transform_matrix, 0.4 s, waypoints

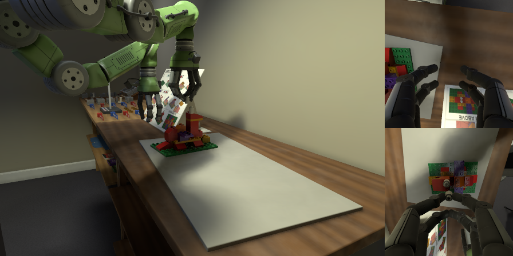R 476 209 924, 0 -1 -100, -99 -14 1, 9, tips 19 -12 146, 18 13 146, -18 5 142, -18 -5 142. L 385 344 839, 1 0 -100, -15 99 0, 42, tips 18 29 146, 18 -29 146, -18 -29 146, -18 29 146. Base. Camera 174 -596 1018, 37 90 -23, 93 -38 0
right matrix: 0.137 -0.991 -0.005 0.476 -0.991 -0.137 -0.009 0.209 0.008 0.006 -1.000 0.924; gripper: 0.009; thumb: 0.019 -0.012 0.146; index: 0.018 0.013 0.146; middle: -0.018 0.005 0.142; ring: -0.018 -0.005 0.142
left matrix: -0.988 -0.154 0.005 0.385 -0.154 0.988 -0.002 0.344 -0.005 -0.003 -1.000 0.839; gripper: 0.042; thumb: 0.018 0.029 0.146; index: 0.018 -0.029 0.146; middle: -0.018 -0.029 0.146; ring: -0.018 0.029 0.146
base: 0.000 0.000 0.000

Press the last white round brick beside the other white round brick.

right matrix: 0.138 -0.990 0.002 0.479 -0.990 -0.138 0.003 0.213 -0.002 -0.002 -1.000 0.907; gripper: 0.000; thumb: 0.019 0.011 0.134; index: 0.018 -0.019 0.127; middle: -0.018 -0.017 0.129; ring: -0.018 0.017 0.129
left matrix: -0.988 -0.154 0.006 0.385 -0.154 0.988 -0.002 0.342 -0.005 -0.003 -1.000 0.839; gripper: 0.043; thumb: 0.018 0.030 0.146; index: 0.018 -0.030 0.146
base: 0.000 -0.001 0.000
